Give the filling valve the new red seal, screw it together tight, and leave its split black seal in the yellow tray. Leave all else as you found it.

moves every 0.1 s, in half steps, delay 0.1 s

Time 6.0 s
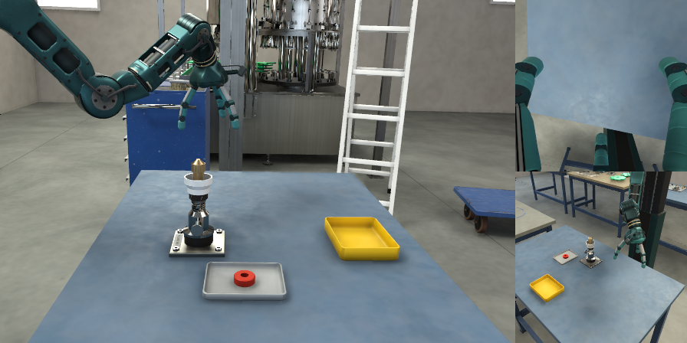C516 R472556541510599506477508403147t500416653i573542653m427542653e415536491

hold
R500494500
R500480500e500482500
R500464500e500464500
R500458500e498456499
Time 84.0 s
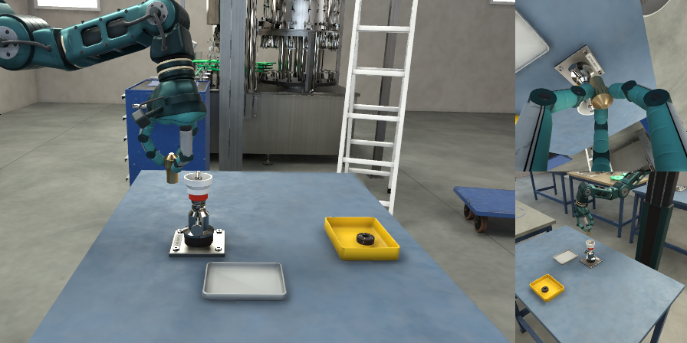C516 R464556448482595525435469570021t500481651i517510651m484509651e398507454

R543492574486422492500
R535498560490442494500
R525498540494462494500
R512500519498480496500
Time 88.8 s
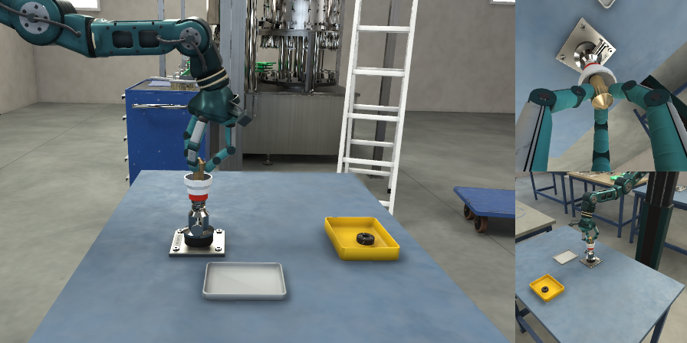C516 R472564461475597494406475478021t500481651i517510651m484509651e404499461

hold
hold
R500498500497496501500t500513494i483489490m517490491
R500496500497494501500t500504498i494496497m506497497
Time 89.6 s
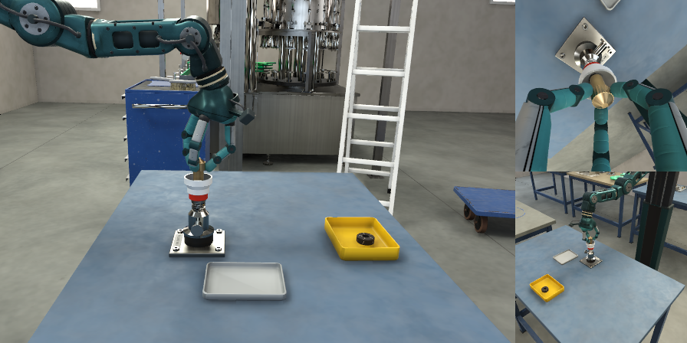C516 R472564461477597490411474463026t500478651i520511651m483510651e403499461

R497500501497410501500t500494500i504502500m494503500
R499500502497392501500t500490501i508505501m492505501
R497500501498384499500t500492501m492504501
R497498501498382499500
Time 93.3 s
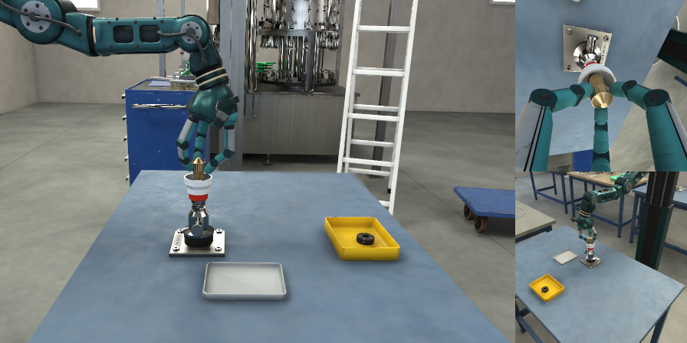C516 R472564461476597508408474529026t500479653i519511653m481511652e404498462

R498500499502536501500t500526486i469482478m529483480
R498500499502564501500t500538474i457475459m541476461
R497500498502590501500t500535476i460477463m539478465
R496498500502608501500t500535475i459476460m540477463
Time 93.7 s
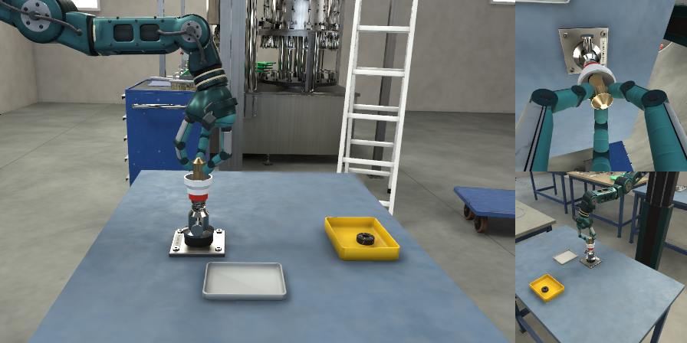C516 R472564461479596517423473558020t500481651i516509652m484509651e404497462

R494498499502616501500t500534476i459476461m539477464
R495498501502618501500t500532479i461478465m537478467
R495498501503618499500t500530481i464479469m535480471
R495498501503618499500t500529482i464479470m534480472
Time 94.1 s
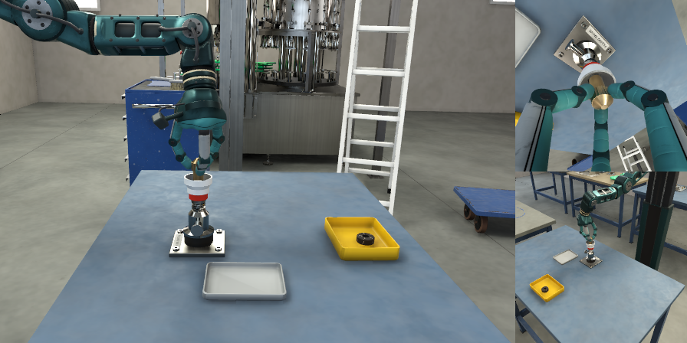C516 R471564460499596527491473596020t500481651i516509652m484509651e405497462

R495498504503618499500t500533478i461477464m538478466
R495498504503618502500t500536475i458475458m541476460
R497498505504618500500t500538473i456475455m542475457
R497498505503618499500
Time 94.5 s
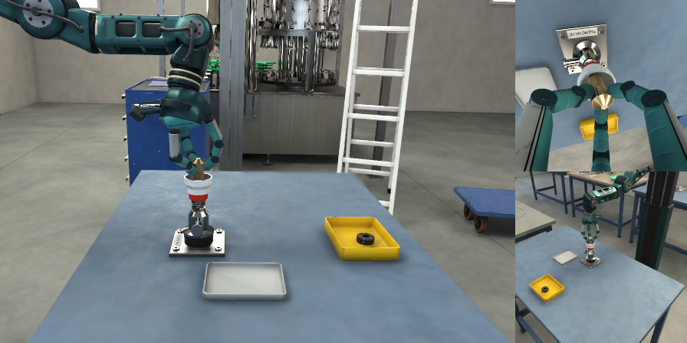C516 R471564461521596519567472569020t500482651i516509652m484509651e406494462

R499498506503616499500t500534476i459476461m539477463
R500498504504616498500t500530482i463479469m535480471
R501498505504618498500t500527484i466480473m532481475
R502498504504618498500t500528484i465480472m533481474
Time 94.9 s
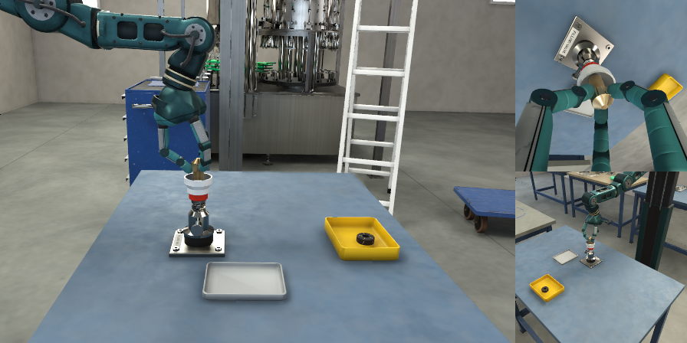C516 R471564461529596498596471494020t500482651i516509652m484509651e406493462

R502498504504618498500
R503498502503618499500i465480471
R503498502503618499500
R503498502501618498500t500531480i462478466m536479469
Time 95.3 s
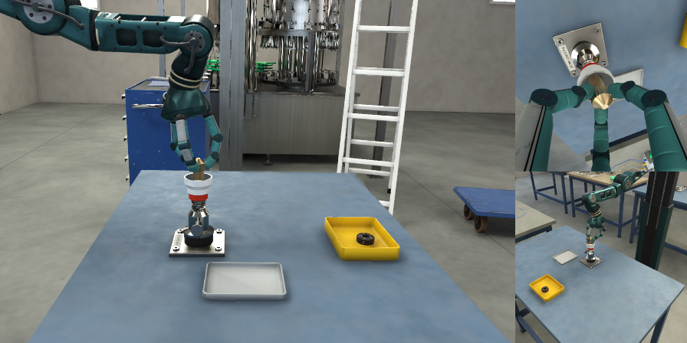C516 R471564461517596478558472423020t500481651i516509652m484509651e406493461

R504498500501618498500t500534477i459477461m539477464
R504498500501618498500t500536474i457475456m541476459
R503498499501618498500m541476460
R504498498499618497500t500536475
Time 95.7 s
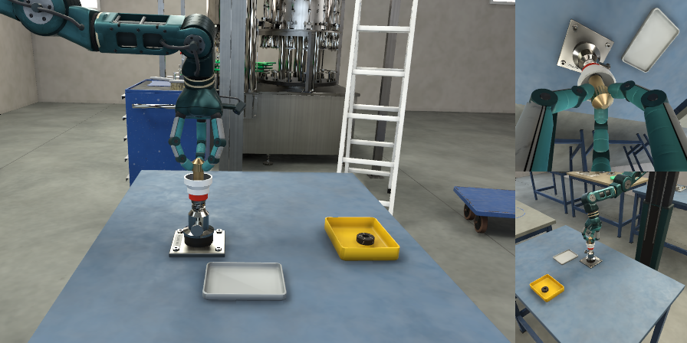C516 R472564461494596473480473406020t500482651i516509652m484509651e405495461

R502498497499618497500t500537474i456475455m542476459
R502498497499614497500i456475454m542476457
R502498497500600500500
R501498498500582500500i456475455m542476459
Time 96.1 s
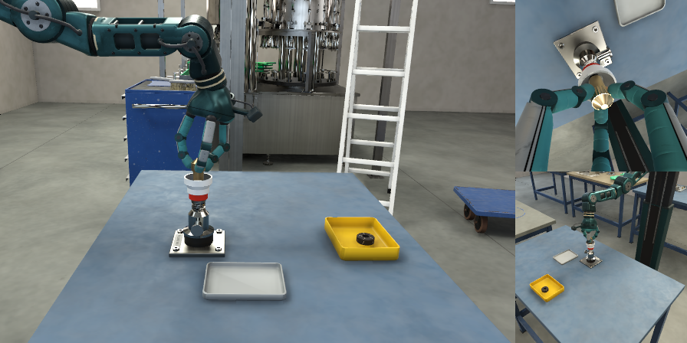C516 R472564461477597487416474452020t500482651i516509652m484509651e404497461

R500496500498548499500
R500496500
hold
hold
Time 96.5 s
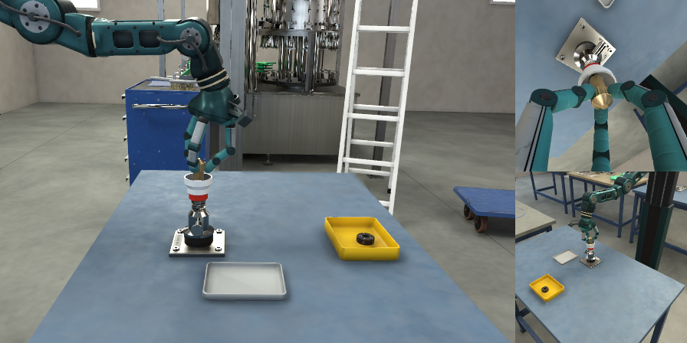C516 R472564461475597495406474478020t500482651i516509652m484509651e404498461

R499496502497496501500t500520489i474485482m525486483
R499496502497494501500t500499500i499500500m501500500
R499498502500490500500i501500500m499500500
R499498502500484500500t500499500i501500500m499501500
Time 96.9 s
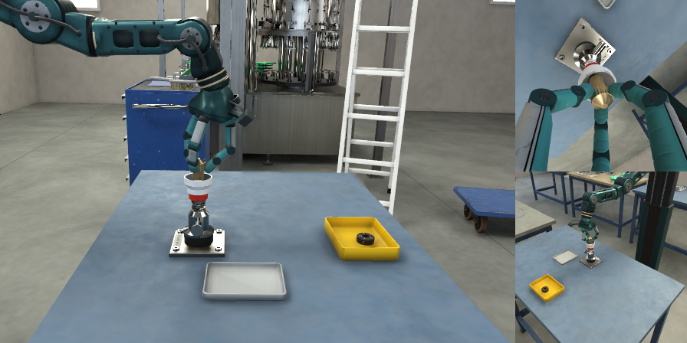C516 R472564461475597493407474475024t500480651i518511653m483510652e404498461

R497500501497462501500t500499499i500500499m499501499
R497500501497434501500t500498500i500500499m498501500
R497500501497408501500t500491500i508505499m493504500
R497500501497392501500t500487501i510506499m491505501
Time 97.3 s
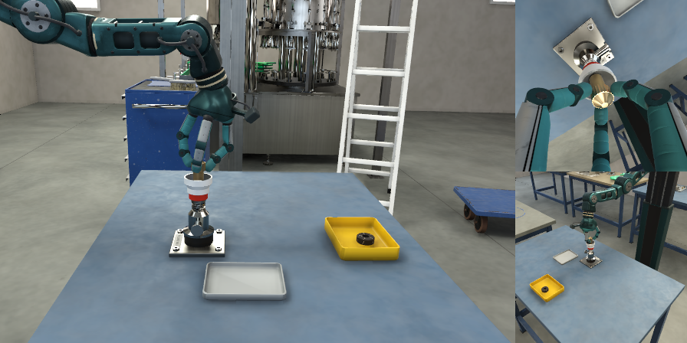C516 R472564461480596482426473438031t500476651i521512652m480512651e404497461

R496500502497384501500t500492501i509505500
R496500500498382499500i504502501
R496500500500382500500i500500501m498501501
R497500498499382502500
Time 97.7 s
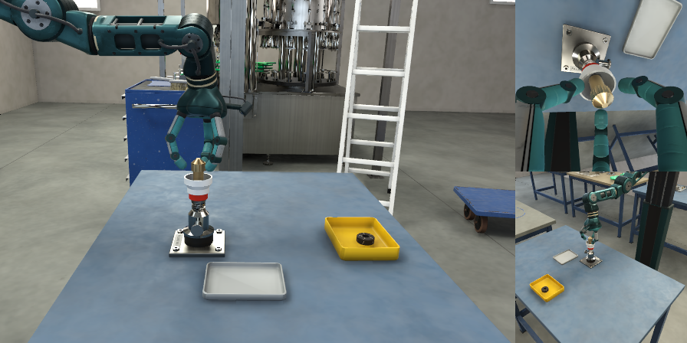C516 R471564461501596472499472404048t500468652i529517653m473516652e405497461

R497498498497384501500
R497500498497382501500
R497500498497382501500
R497498498499384502500
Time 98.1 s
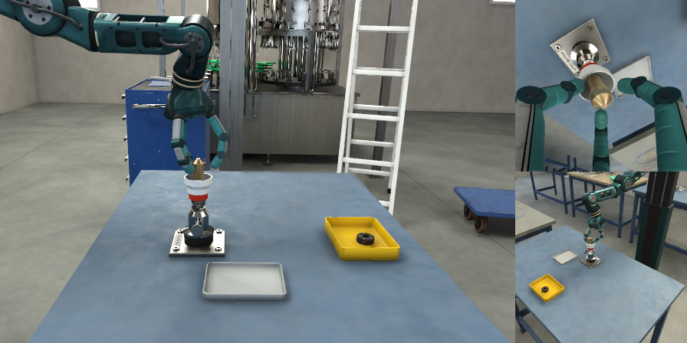C516 R472564461523596481572471437047t500468652i528516653m472516653e406494461

R497500498499382502500
R499498497498382499500
R499498497498382499500
R499500497497382501500
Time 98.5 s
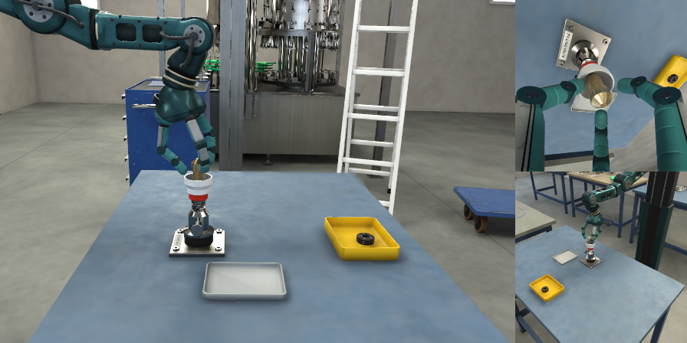C516 R471564461529595504595470513047t500468652i528516653m472516653e406494461

R501500498497382501500
R503500499497382501500
R503500499497382501500
R503500499497382501500
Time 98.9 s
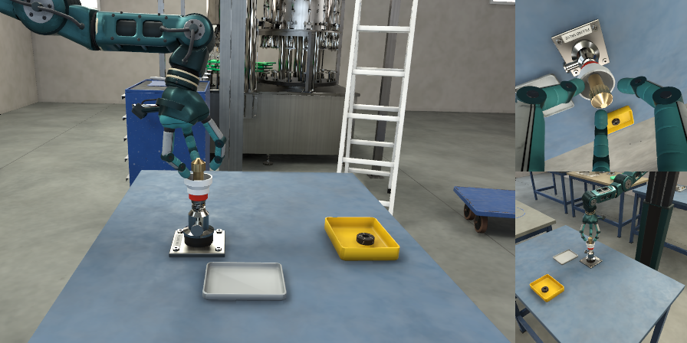C516 R471564461516596524551471581047t500468652i528516653m472516653e406494462

R503502499497384501500
R504500500498384499500
R503500502498382499500
R503500502498382499500
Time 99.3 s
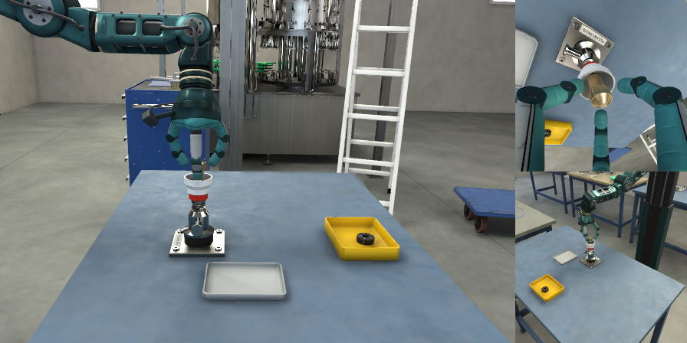C516 R471564461493596527472472592047t500468652i528516653m472516653e405496462

R503500502498382499500
R503500502498386499500
R502500501497400498500
R502500501498420499500
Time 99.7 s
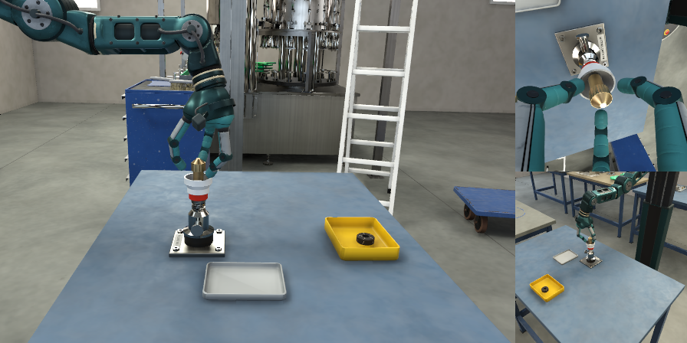C516 R472564461477596512414474543047t500468652i528516653m472516653e404497462

R501500503500452500500
hold
hold
hold
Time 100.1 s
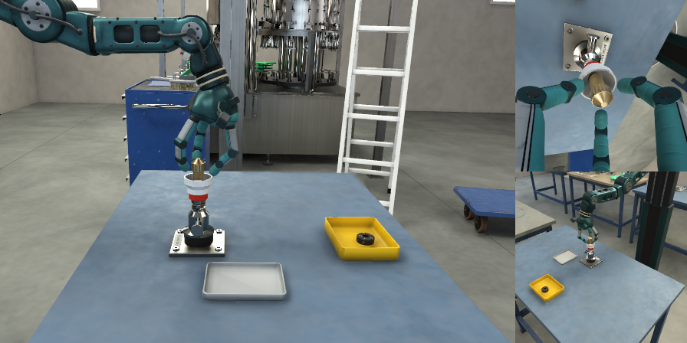C516 R472564461475596507407474524047t500468652i528516653m472516653e404497462

R499502497500504500500t500505500i495497500m505497500
R498502496t500511500i490494500m510494500
R498502499500506500500t500512500i489494500m511494500
R500500500500506500500t500505498i493496497m507496497
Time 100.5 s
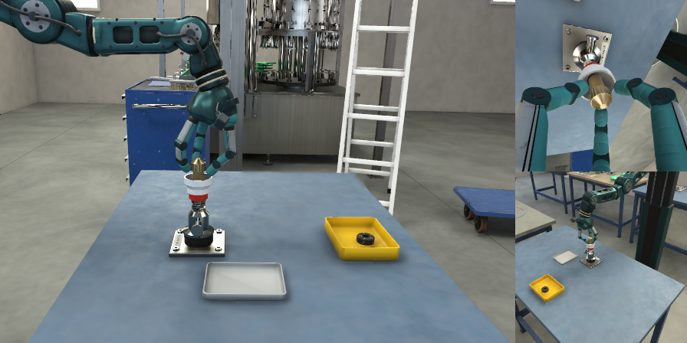C516 R472564461475596508407474527029t500477653i520512653m480511653e404498461

R500500500500508500500t500518491i476486485m524486485
R498500499500514500500t500532480i463478468m538478468
R499498497501536498500t500536476i460477462m541476461
R499496497501564498500t500530482i465480471m536479470
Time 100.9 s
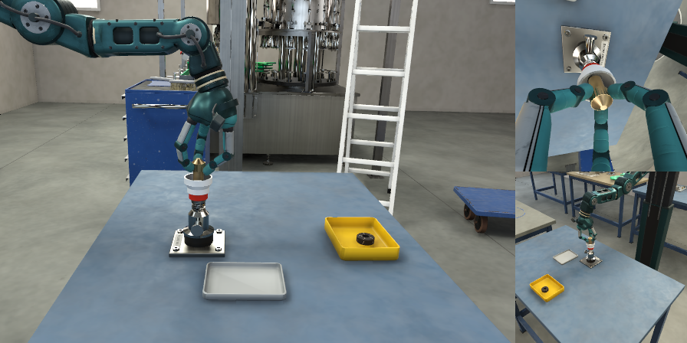C516 R472565461477597511412474539020t500481650i516509650m484509651e404499461

R498496496502590501500t500528483i466480473m535480472
R497496498502608501500
R495496497502616501500m535480471
R495496497503618499500
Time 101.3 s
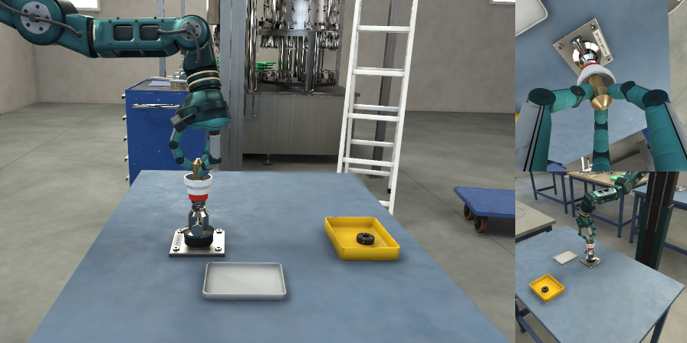C516 R471565461491596525461473588020t500480650i516509650m484509651e404498462

R494496499504618500500t500532479i462478466m539477465
R496496500504618500500
R496496500503618502500t500528483i466480473m535479471
R495496501502618501500
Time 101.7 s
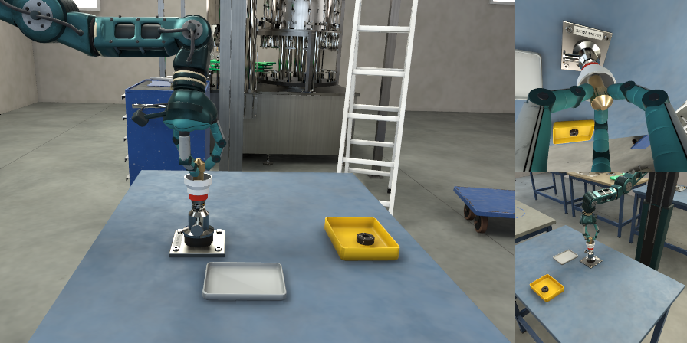C516 R471565461514596525541472587020t500481650i516509650m484509651e405496462

R495496501503618499500t500532479i462478466m539477464
R496496502505618499500m539477465
R496496502505616499500t500528483i466480472m535479470
R498496503504618500500
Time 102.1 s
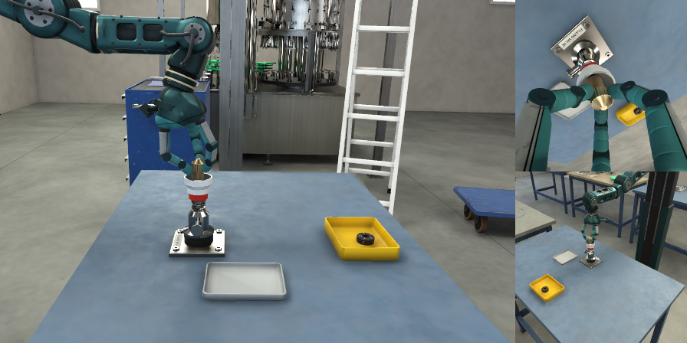C516 R471565461528596507592471525020t500481650i516509651m484509651e405495462

R499496502503618499500t500531480i462478466m539477465
R499496502504618498500t500535476i459476459m542475458
R499496502504618498500t500538472i456475453m544474452
R501496503504618498500
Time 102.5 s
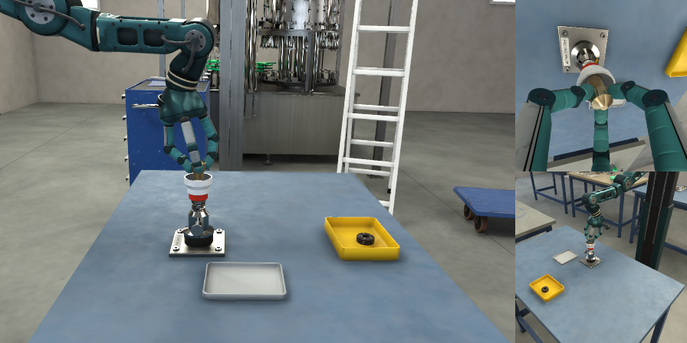C516 R471565461524596484579471446020t500481650i516509651m484509651e406494461

R502496501504618498500
R502496501502620497500
R502496501502620497500
R503496499502618497500
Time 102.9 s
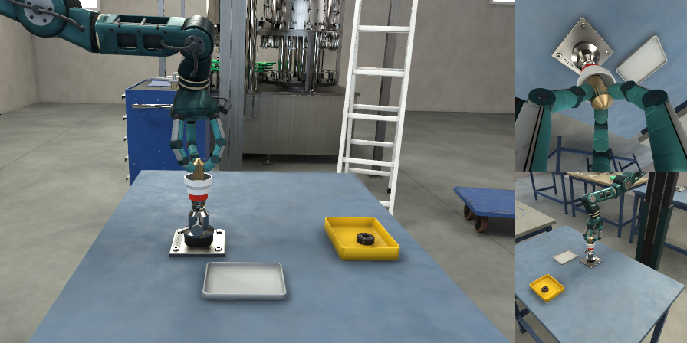C516 R471565461504596472511472405020t500481650i516509650m484509651e405495461

R503496499502618497500
R501496498502618497500
R502496497501620498500
R502496497501616498500
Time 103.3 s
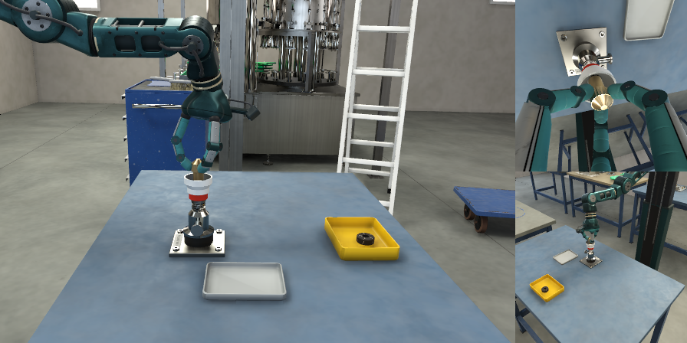C516 R472565461482596480435473429020t500481650i516509650m484509651e404497461

R502496497499602497500
R499496497499582497500
R501496498499548497500
R500496500
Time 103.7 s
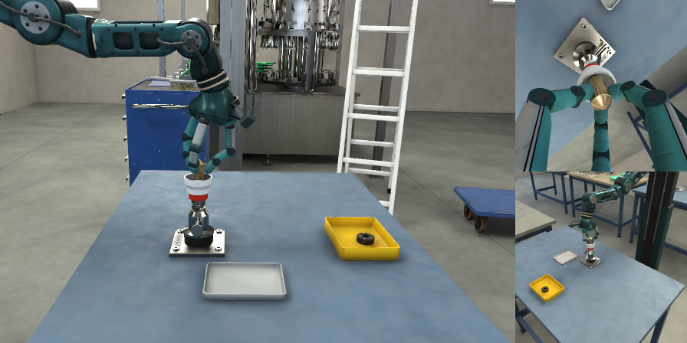C516 R472565461474597494406474477020t500481650i515509650m484509651e404498461

hold
R500496500498500499500t500534477i460477461m541476460
Rt500529482i464479469m536478468
Rt500521489i473484481m528484480
R500496500500496500500t500508497i490494495m511494495
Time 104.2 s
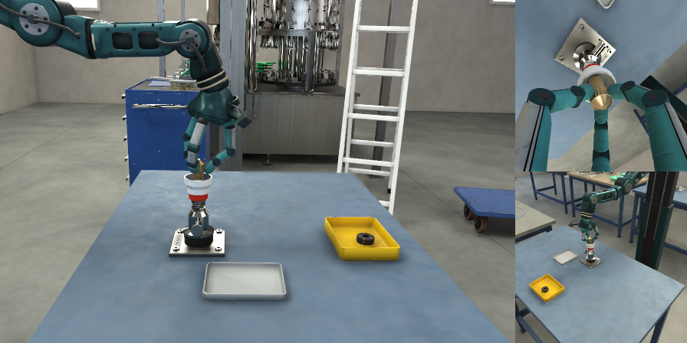C516 R472565461475597494406474478020t500481650i516509651m484509651e403499461

R500496500500494500500t500500499i499500500m501500500
R500496500500492500500t500499500i501500500m499500500
R499498502497486501500t500499499i501500499m499500499
R499500502497464501500t500499499i501500499m499500499
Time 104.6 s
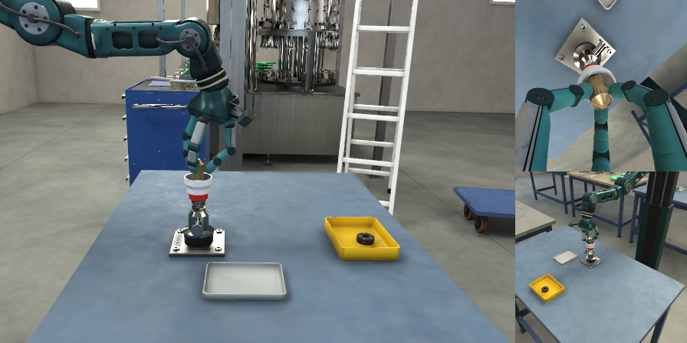C516 R472564461476597493407474473025t500478651i518510652m482510652e404499461

R498500503500438500500t500494500i506503500m494503500
R496500502500412500500t500489501i510506500m490506500
R496500502497396501500t500491502i509505501m491505501
R496500502497388501500t500496502m495503501
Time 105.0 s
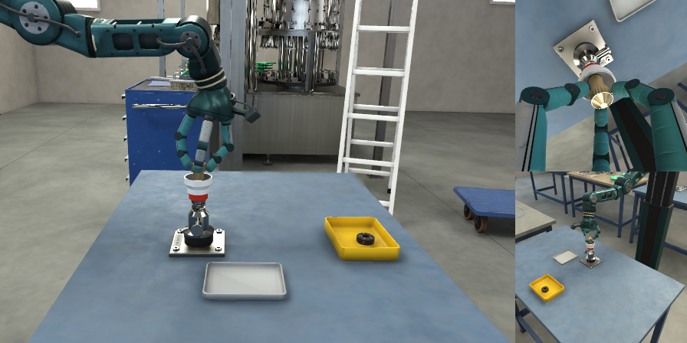C516 R471564461482596480432474432041t500470651i525514651m475514651e404498461

R497500501497388501500i502501501
R496500500498388499500
R496500500499388502500
R497500498499388502500
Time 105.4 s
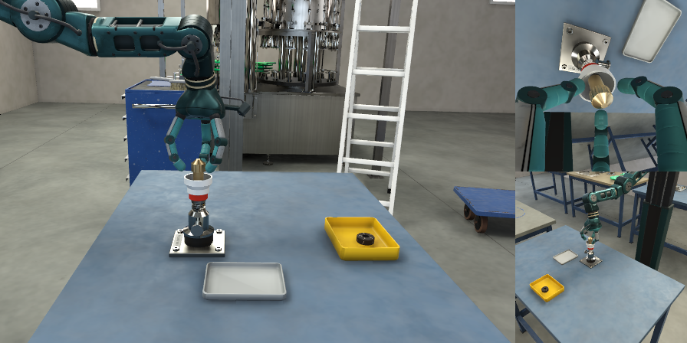C516 R471565461503596472503472404047t500468653i528516652m472516652e404497461

R497498498497388501500t500499500
R495500497497388501500
R497500498497388501500
R499498497497386501500
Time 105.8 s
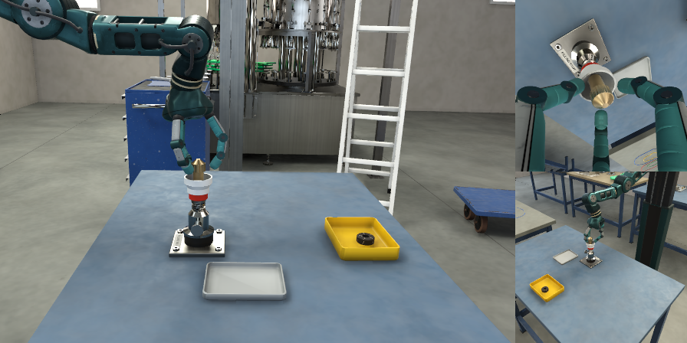C516 R471565461523596482572471437048t500467653i528516652m472516652e405495461

R499498497497386501500
R499498497497388501500
R499500497497388501500
R501500498497388501500
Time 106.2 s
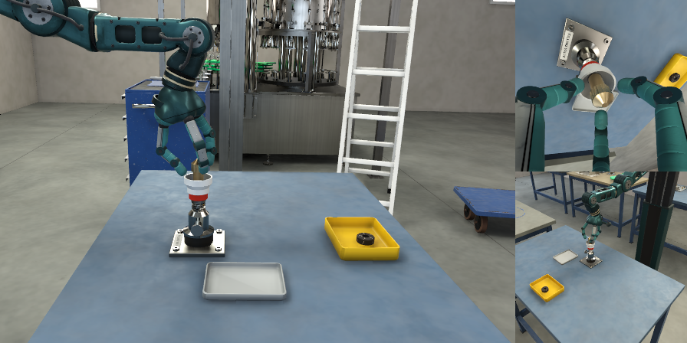C516 R471564460529596503595470511048t500467653i528516652m472516652e405495461

R503500499497386501500
R503500499497386501500
R503500499497388501500
R503500499497388501500
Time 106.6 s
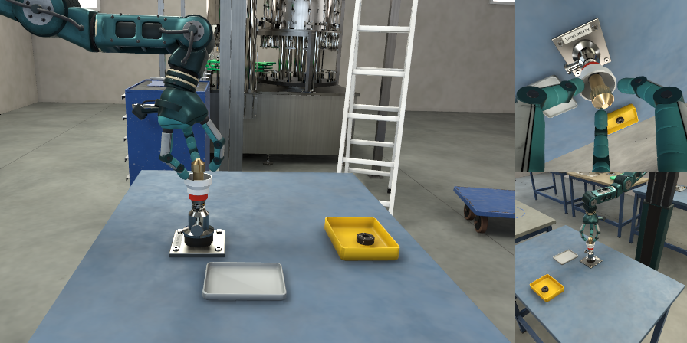C516 R471564460518596522556471578048t500467653i528516652m472516652e405495462

R503500499497390501500
R503500499498402499500
R502500501498422499500
R502500501498456499500
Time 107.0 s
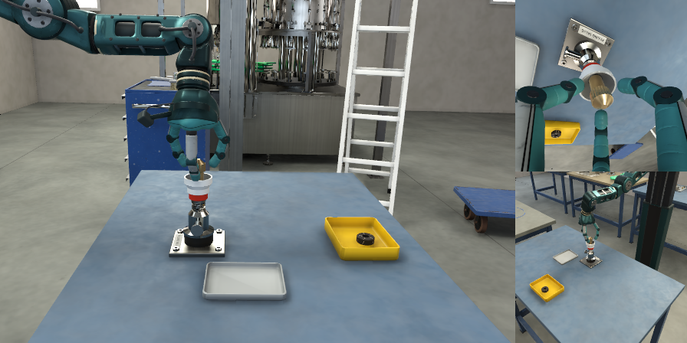C516 R471564460498596528488472595048t500467653i528516652m472516652e404497462

hold
R500500500500498500500
hold
R500500500
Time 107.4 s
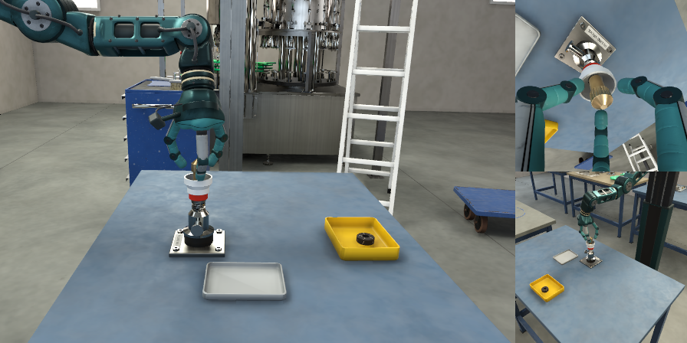C516 R471564460495596526476473593048t500467653i528516652m472516652e404497462

Rt500503500i498499500m502499500
R500500500500502500500t500509500i493496500m507496500
R498498499500504500500t500512500i490494500m510494500
R498498499500506500500t500513500i490494500m510494500
R500500500500506500500t500503500i495497500m505497500
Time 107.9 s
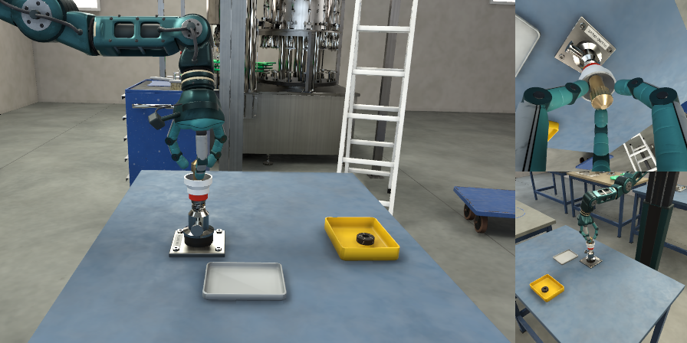C516 R471564460495596527477473594030t500477653i521512653m479512653e404498462

R500500500502508501500t500512494i485491492m516491492
R497500501502514501500t500525484i471483478m531482477
R497500501500536500500t500532479i464479469m538478467
R496498500500562500500i465480471m537478469
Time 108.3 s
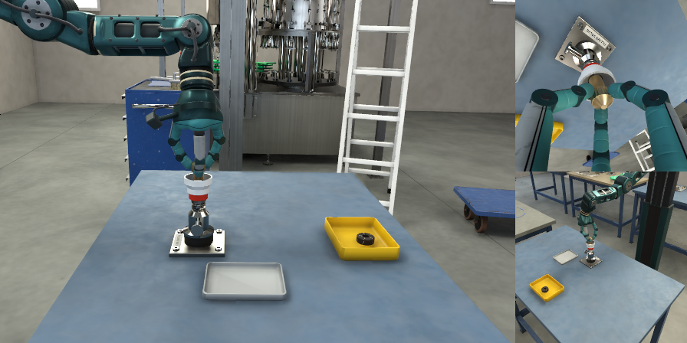C516 R471565460498596527486472595021t500482651i516509651m483510652e404497462

R495498501503590499500t500529481
R495498501503606499500t500529482
R496498502504614500500
R496498502504616500500
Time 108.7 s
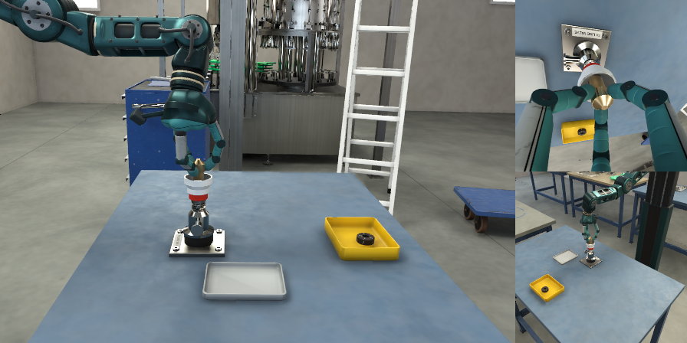C516 R471565460516596523548472583020t500482651i516509651m483510652e405496462

R498498503503614499500t500533478i462478465m540477463
R499498502503614499500t500536474i459476459m543475456
R499496502504616500500t500539470i456475453m546473450
R502496501504616500500t500536474i459476459m543475456
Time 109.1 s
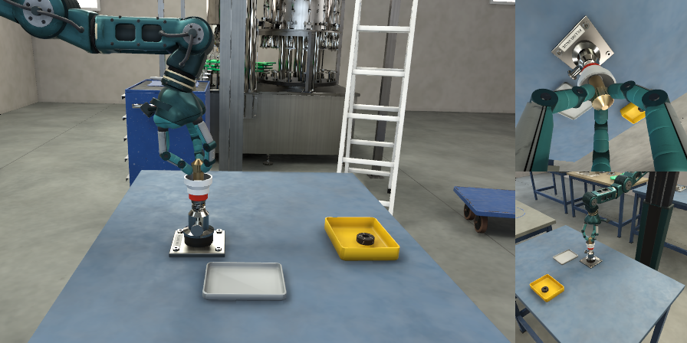C516 R471565461529596505594471519020t500483651i516509651m483510651e405495462

R502496501503616499500t500538470i456475452m546474450
R502496501502616497500
R503496499504616498500
R504496498504616498500t500538471
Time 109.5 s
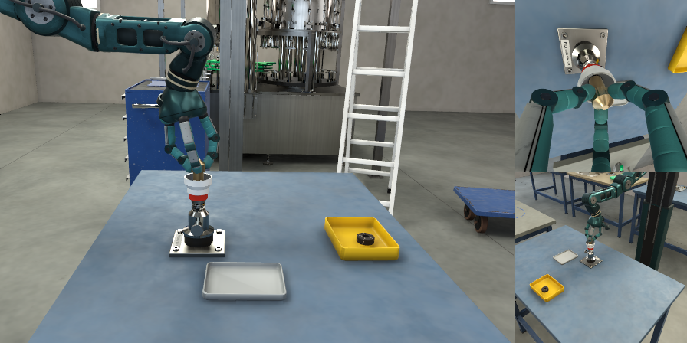C516 R471565461523596483577471442020t500483650i516509651m483510651e406495461

R502496497504616498500
R502496497502612497500
R500496496501586498500
R500496496501558498500
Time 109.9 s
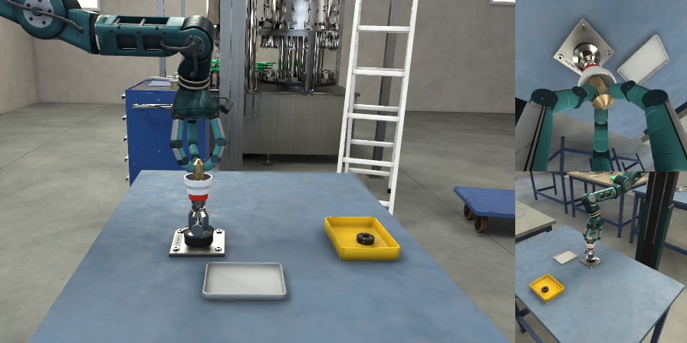C516 R471565461504596473513473405020t500483650i516509651m483510651e405496461

R498496496499544497500
R498496496499540497500
R499496495499528497500
Rt500536472
